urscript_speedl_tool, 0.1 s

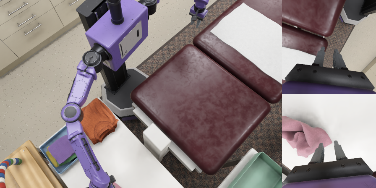R -204 1197 5, 6 100 -2, -53 5 85, 35. L 312 1082 958, 1 100 0, -80 1 60, 30. Base. Camera 2024, -3 92 40, 100 4 0

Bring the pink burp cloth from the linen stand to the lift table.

speedl(in_tool([0.010, -0.002, 0.032, -0.07, 0.07, -0.67]), a=5) # right
rq_move(161) # right
speedl(in_tool([0.000, 0.000, 0.000, 0.00, 0.00, 0.00]), a=5) # left
rq_move(174) # left
set_base([0.000, 0.000, 0.00])
